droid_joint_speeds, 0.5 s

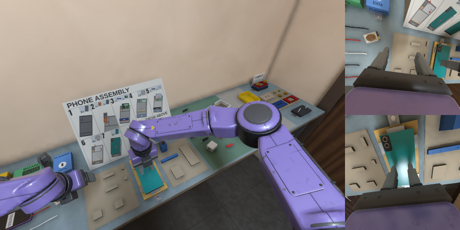R joints 98 12 67 84 77 82 30, 498 5 851, 0 0 -100, 26 -96 0, 30. L joints 141 55 26 136 47 57 85, 456 224 909, 49 -3 -87, 22 -96 15, 70. Torso joints 727. Base. Camera 132 -19 1450, 73 -17 -66, -22 -97 0

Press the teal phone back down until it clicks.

[0.02, 0.01, 0.01, 0.01, 0.01, 0.02, -0.01, 0.69, 0.00, 0.00, 0.00, 0.00, 0.00, 0.00, 0.00, 0.26, 0.000, 0.000, 0.000, 0.000]
